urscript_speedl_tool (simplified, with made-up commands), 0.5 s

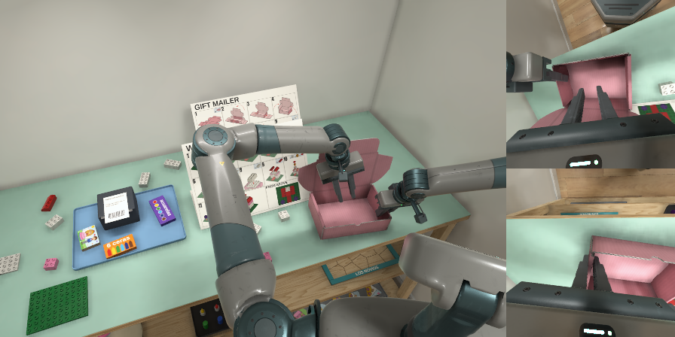R 431 947 752, -6 93 36, -99 0 -16, 12. L 294 861 753, 30 95 5, -94 31 -15, 30. Base. Camera 987, -1 70 72, 100 1 0

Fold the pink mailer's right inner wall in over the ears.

right: speedl(in_tool([0.000, 0.000, 0.000, 0.00, 0.00, 0.00]), a=5)
right: rq_move(236)
left: speedl(in_tool([0.003, 0.004, 0.000, 0.00, 0.00, 0.00]), a=5)
left: rq_move(195)
set_base([0.000, 0.000, 0.000])
